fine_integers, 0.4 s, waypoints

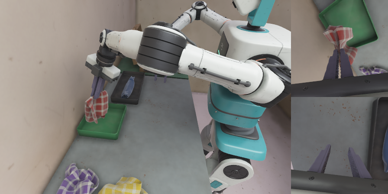R 407 -220 112, 0 0 -100, 100 -1 0, 50. L 619 180 207, 34 6 -94, -92 20 -32, 6. Base. Camera 260 681 624, 21 -78 -58, -96 -28 4
40721,-21972,11242,-22303,-22100,5,4962,61865,18049,20721,-17928,21803,-2491,609,0,0,0

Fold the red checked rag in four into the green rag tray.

40716,-21968,11251,-22305,-22103,6,4962,60564,21742,20554,-15437,24580,-1379,625,17,10,-6
